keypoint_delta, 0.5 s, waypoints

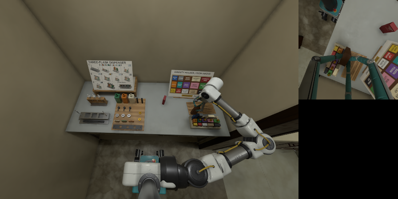R 387 837 409, 1 100 0, 10 0 99, 14, tips 0 -27 200, 5 4 200, -6 4 200. Base. Camera 1100, 0 87 50, 100 1 0

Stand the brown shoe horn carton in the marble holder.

R615514500513499509508500483t500513497i493491496m507491496 B500500500
